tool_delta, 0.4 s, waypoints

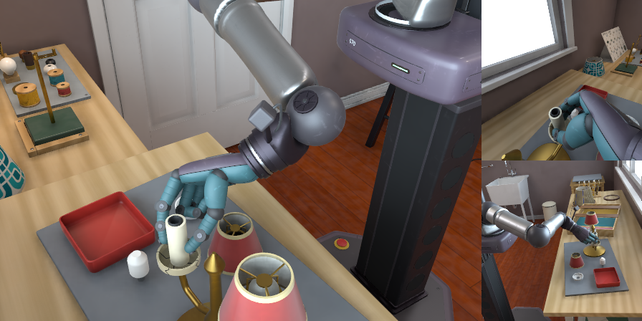R -80 452 431, -34 70 -63, -88 0 48, 21, tips 15 27 124, 24 62 126, 7 64 125, -10 40 64, -21 39 58. Base. Camera 608, 0 60 80, 100 0 0

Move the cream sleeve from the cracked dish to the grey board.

R536499464500501499485t500504499i499494498m500496499r500500496l500501497 B499500500
